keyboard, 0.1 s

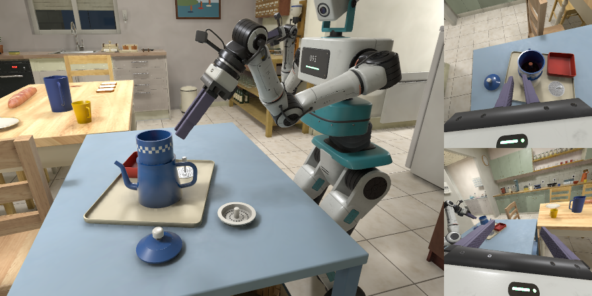R 130 52 1414, -81 19 -55, -48 31 82, 128. L -95 216 638, -60 79 -13, -20 1 98, 24. Camera 1254, 0 38 93, 100 0 0

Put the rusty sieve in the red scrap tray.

L> a18 r7 w8 e1 l1
